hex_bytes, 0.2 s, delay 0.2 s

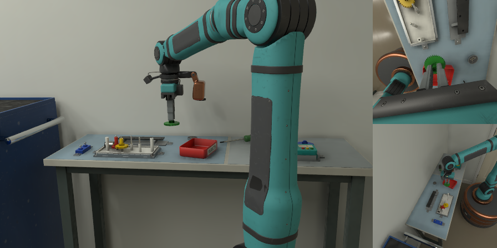R -60 247 1227, 1 100 0, 12 0 99, 11. Camera 379, -1 22 98, 100 2 0

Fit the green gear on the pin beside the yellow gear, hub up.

A007C883C800800800FFF
